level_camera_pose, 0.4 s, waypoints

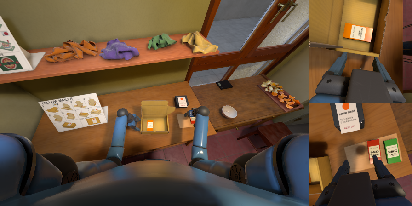R 303 782 405, -2 93 37, 100 1 3, 72. L -134 834 339, 38 92 1, 0 1 -100, 79. Base. Head 0 56. Camera 913, 0 83 56, 100 0 0
R576695351498593537600501503072 L466708335538592501500501400079 B500500500 E500500

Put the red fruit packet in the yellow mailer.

R591708354499593537600500503072 L466709335538593500500500400079 E501500
